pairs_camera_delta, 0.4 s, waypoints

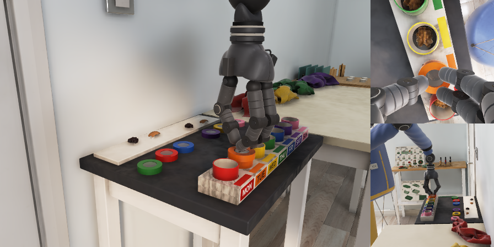R 108 27 586, -1 96 28, 58 23 -78, 12, tips 0 -17 175, 15 18 177, -15 17 177. Camera 274, 1 -96 -28

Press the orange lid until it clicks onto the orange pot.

position x=+1 y=+5 z=+2 grip=+1 thumb thumb_x=+0 thumb_y=-2 thumb_z=+1 index index_x=+0 index_y=-1 index_z=+1 middle middle_x=+0 middle_y=+0 middle_z=+1
